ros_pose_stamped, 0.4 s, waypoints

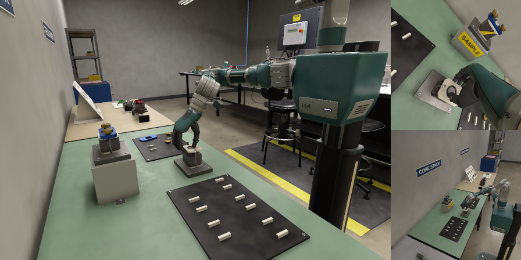R 461 -225 84, -14 -11 -98, 99 -4 -14, 28, tips 15 27 123, 21 70 125, 4 71 125, -12 70 122, -28 69 109. Base. Camera 780 460 390, -43 -85 -31, -89 46 -3
pose: {position: {x: 0.4612, y: -0.2253, z: 0.0836}, orientation: {x: -0.717, y: -0.691, z: 0.091, w: 0.009}}
gripper: {position: 0.0280}
thumb: {thumb_x: 0.0149, thumb_y: 0.0275, thumb_z: 0.1231}
index: {index_x: 0.0214, index_y: 0.0699, index_z: 0.1254}
middle: {middle_x: 0.0037, middle_y: 0.0710, middle_z: 0.1246}
ring: {ring_x: -0.0123, ring_y: 0.0695, ring_z: 0.1216}
little: {little_x: -0.0279, little_y: 0.0689, little_z: 0.1092}
base: {forward: 0.0000, left: 0.0000, turn_left: 0.000}

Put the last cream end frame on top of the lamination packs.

pose: {position: {x: 0.4594, y: -0.2244, z: 0.0816}, orientation: {x: -0.716, y: -0.692, z: 0.093, w: 0.009}}
gripper: {position: 0.0325}
thumb: {thumb_x: 0.0147, thumb_y: 0.0193, thumb_z: 0.1243}
index: {index_x: 0.0207, index_y: 0.0739, index_z: 0.1252}
middle: {middle_x: 0.0043, middle_y: 0.0738, middle_z: 0.1256}
ring: {ring_x: -0.0123, ring_y: 0.0734, ring_z: 0.1216}
little: {little_x: -0.0279, little_y: 0.0742, little_z: 0.1092}
base: {forward: 0.0000, left: -0.0008, turn_left: 0.000}
